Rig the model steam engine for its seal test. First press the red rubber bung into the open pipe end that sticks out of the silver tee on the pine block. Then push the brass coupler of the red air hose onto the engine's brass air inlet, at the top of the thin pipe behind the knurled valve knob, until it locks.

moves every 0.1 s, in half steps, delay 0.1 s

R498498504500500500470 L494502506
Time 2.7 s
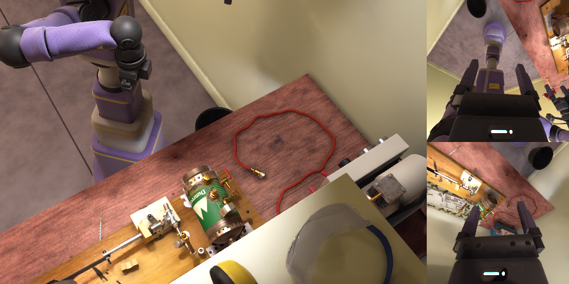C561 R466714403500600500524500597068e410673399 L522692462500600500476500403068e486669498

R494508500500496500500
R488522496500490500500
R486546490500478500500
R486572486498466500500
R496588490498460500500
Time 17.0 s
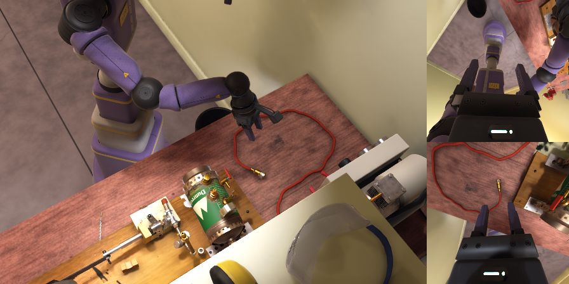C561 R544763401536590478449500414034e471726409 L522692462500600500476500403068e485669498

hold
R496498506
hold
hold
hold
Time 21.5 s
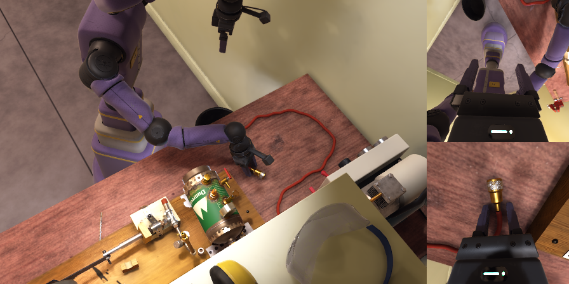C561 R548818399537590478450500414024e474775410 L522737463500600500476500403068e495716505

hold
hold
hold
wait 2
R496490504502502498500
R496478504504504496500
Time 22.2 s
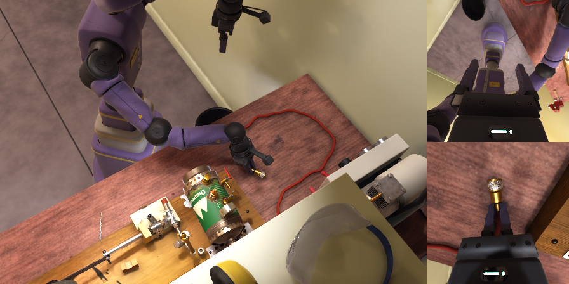C561 R548818399537590479449501414009e474775410 L522737462500600500476500403068e495716505

R498454504512512492500
R498430504520520484500
R498410502528530476500
R498400500534536474500
R498398498538536473500
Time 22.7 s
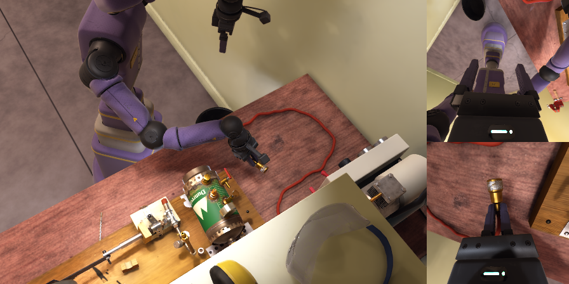C561 R549798399548587488434528430009e471771404 L522737462500600500476500403068e495716505

R496396494538538471500
R494396490536538471500
R492398486536538471500
R486402480538538473500
R482402476538536473500
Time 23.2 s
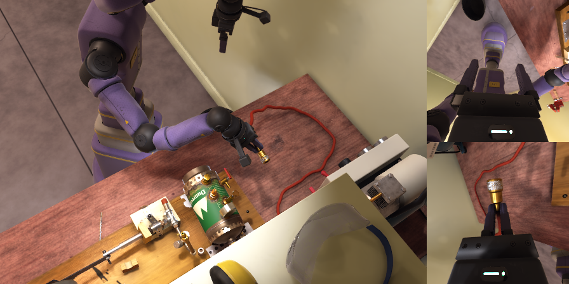C561 R547770395569573496429565474009e467766399 L522737463500600500476500403068e495716505

R478404470536536471500
R473408464536538471500
R467414456538538471500
R461422449538538471500
R453432443536538473500
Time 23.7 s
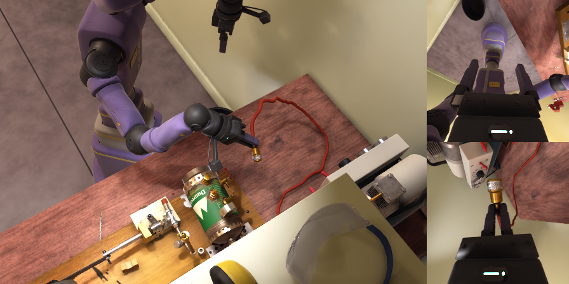C561 R539745383585553491451584524009e462762395 L522737462500600500476500403068e495716505

R447440439536538473500
R441452435536538471500
R437462431536538471500
R435474429538538473500
R431486429538538473500e474522494
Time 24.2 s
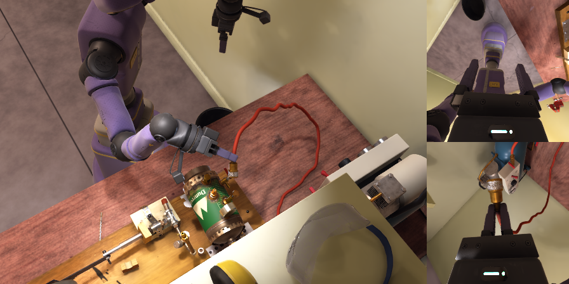C561 R522733364590534474490575565009e453764391 L522737462500600500476500403068e495716505

R429496427536538473500
R429506427536538473500
R429516429536540473500
R431526431538540473500
R439540437536538473500
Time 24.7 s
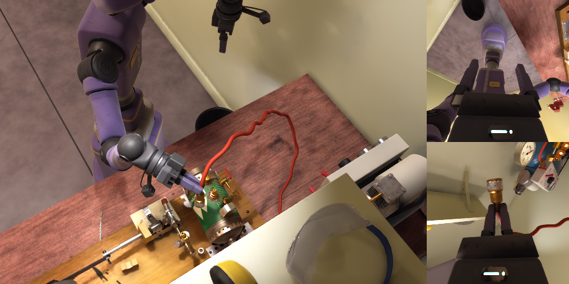C561 R502736344585523452535545582009e446772391 L522737462500600500476500403068e495716505

R449550443534536474500
R465552459526528480500e512536522
R480546478518520488500
R494530492510510494500
R500516500
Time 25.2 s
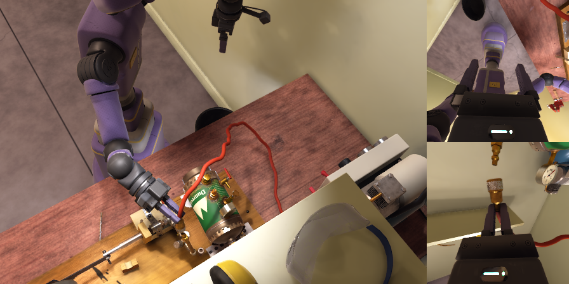C561 R494747333576521438559519579009e447781396 L522737463500600500476500403068e495716505

R500506502
hold
hold
hold
hold
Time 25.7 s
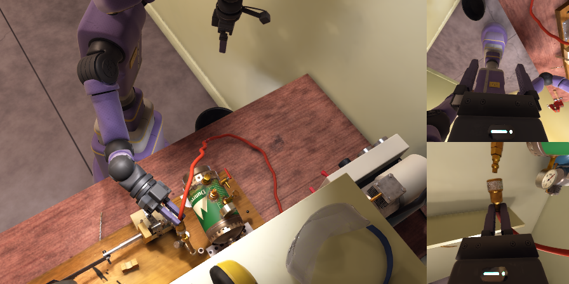C561 R494749333576521438558519579009e447782396 L522737463500600500476500403068e495716505

hold
hold
hold
R498498504
hold
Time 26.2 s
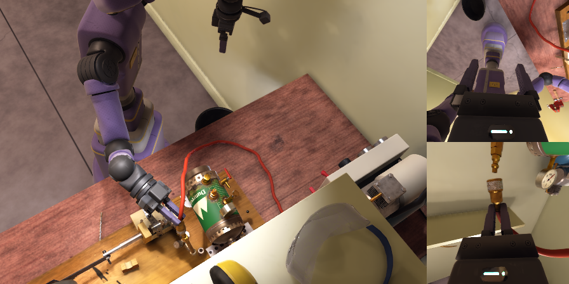C561 R494749333576521438558519579009e447782396 L522737462500600500476500403068e495716505

hold
hold
hold
hold
hold
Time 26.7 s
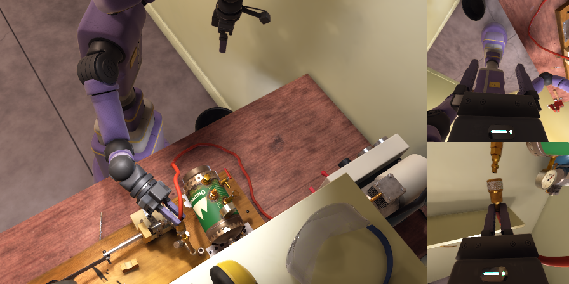C561 R494749333576521438559519579009e447782396 L522737463500600500476500403068e495716505

hold
hold
hold
hold
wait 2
R500502500
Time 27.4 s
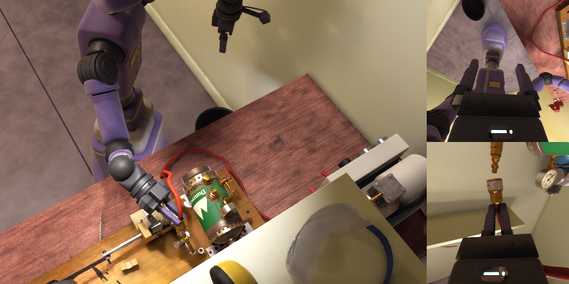C561 R494749333576521438559519579009e447782396 L522737463500600500476500403068e495716505

R502508498
R502512498
R502512502
R504508506
R504506508
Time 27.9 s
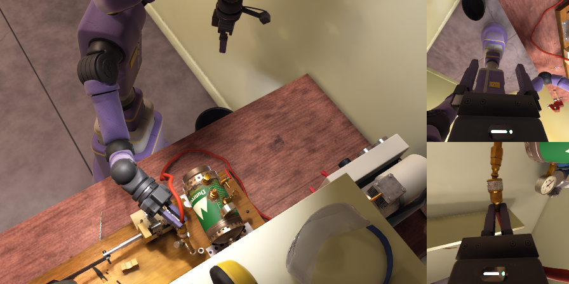C561 R496752333576521438559519579009e447783397 L522737462500600500476500403068e495716505

R500504506
R498504504
R496504498506498496500
R494502494510498494500
R492500492514496492500
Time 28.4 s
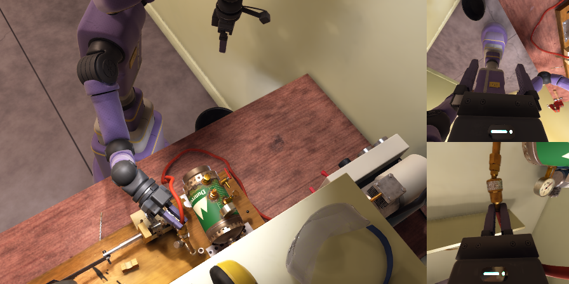C561 R495753332577521440558515580009e447784397 L522737463500600500476500403068e495716505

R490498492516496488500
R492498494518496488500
R494500496516496488500
R496502500510498492500
R498502502506500496500
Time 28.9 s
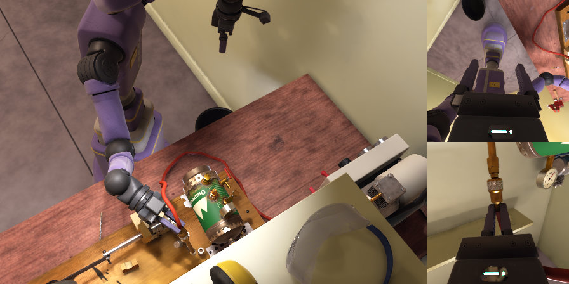C561 R494754330582522446555497583009e448781396 L522737462500600500476500403068e495716505

R500500504
hold
hold
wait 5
R500502502
R502508502
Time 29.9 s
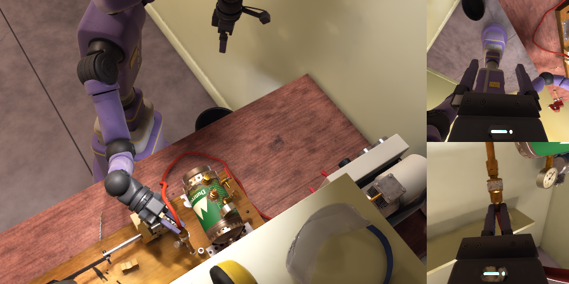C561 R495755330582522447556496583009e448782396 L522737463500600500476500403068e495716505

R502516502
R504520502
R506526500
R508530498
R508530498
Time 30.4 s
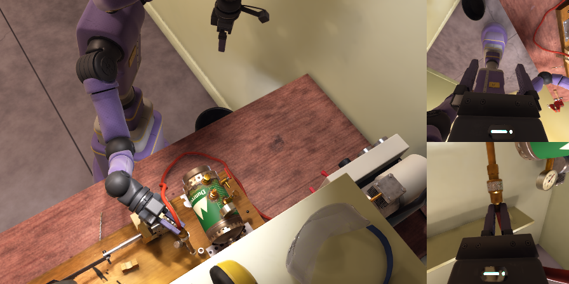C561 R494756330582518445556496583009e448783397 L522737463500600500476500403068e495716504

hold
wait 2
R508524498
R506518500
R504510502
R502504504 L498498498
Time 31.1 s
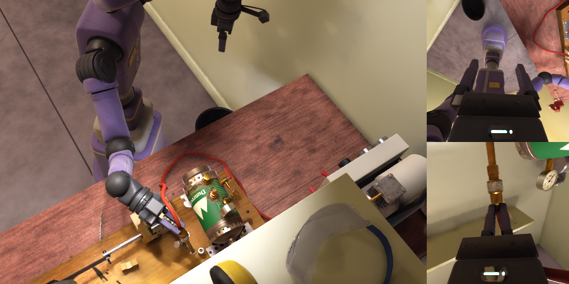C561 R495756330582519446556496583009e448783397 L522738463500600500476500403068e495716504

R498498506
R498494508
hold
hold
hold
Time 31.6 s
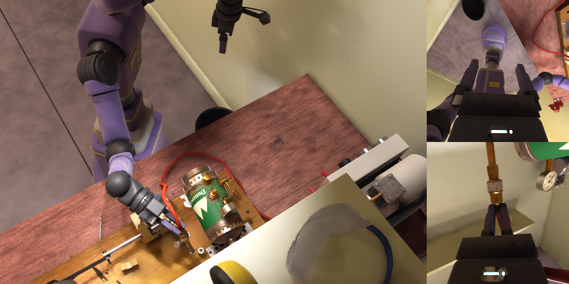C561 R495756330581522446556496583009e448782397 L522737462500600500476500403068e495716505

hold
R498496506
R500498504498498500527
L496502506
hold
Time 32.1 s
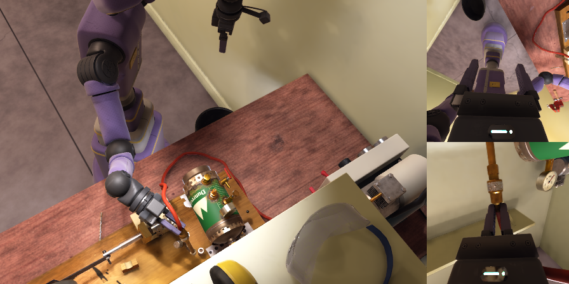C561 R495756330582522447555496583020e448782397 L522737463500600500476500403068e495716506

hold
R496498502
R490494508
R482490516
R468486524
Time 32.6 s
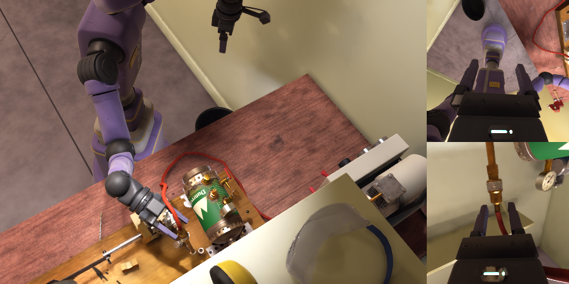C561 R494755331582522447555496583036e447783397 L522737462500600500476500403068e495716505

R456480529
R452478531
R454478529e496502500
R466482524
R478488518
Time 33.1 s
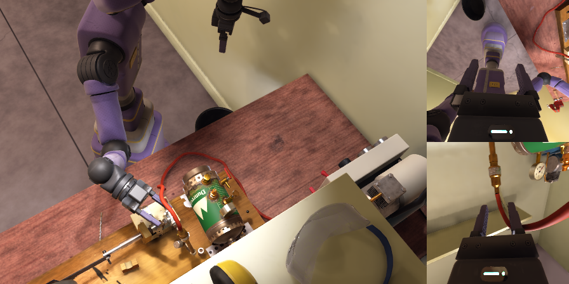C561 R483750338582522447555496583036e444784397 L522737462500600500476500403068e495716505

R488494510
hold
hold
hold
R490496504
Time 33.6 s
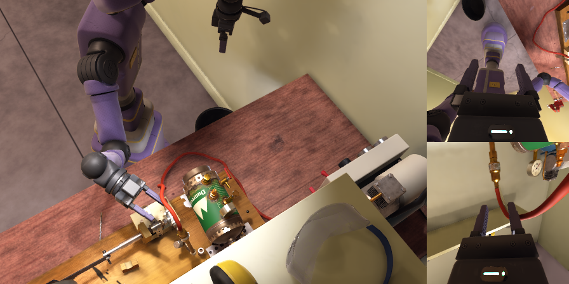C561 R481750339582522447555496583036e444784397 L522737462500600500476500403068e495716505

R480494504
R468492504
R456492503
R452490503
R454490503
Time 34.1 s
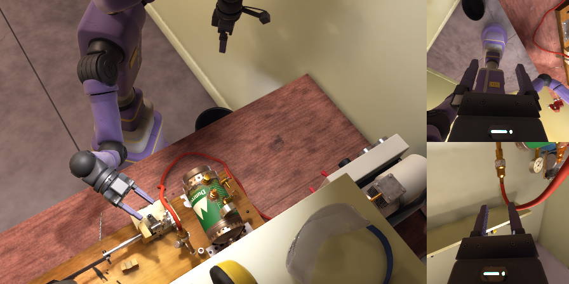C561 R472748340582522447555496583036e441783395 L522737462500600500476500403068e495716505

R466492504
R478494504
R488498502
hold
hold
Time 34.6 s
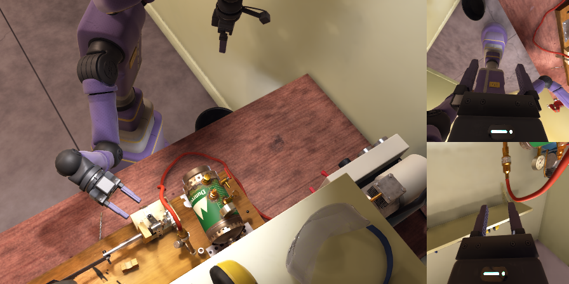C561 R466747340582522447555496583036e439782394 L522737462500600500476500403068e495716505

hold
hold
hold
hold
hold
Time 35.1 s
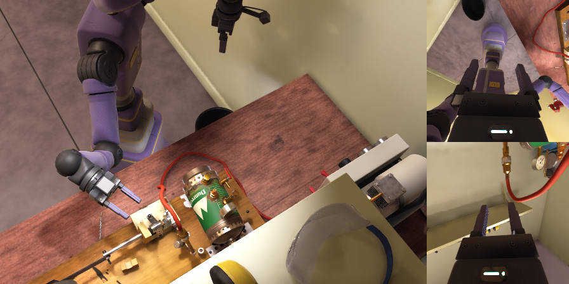C561 R466747340582522447555496583036e439782394 L522737462500600500476500403068e495716505

hold
hold
hold
hold
hold
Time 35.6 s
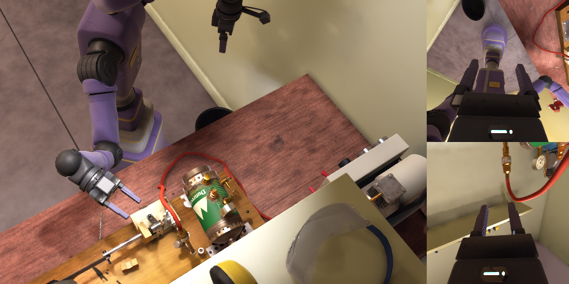C561 R466747340582522447555496583036e439782394 L522737462500600500476500403068e495716505

done
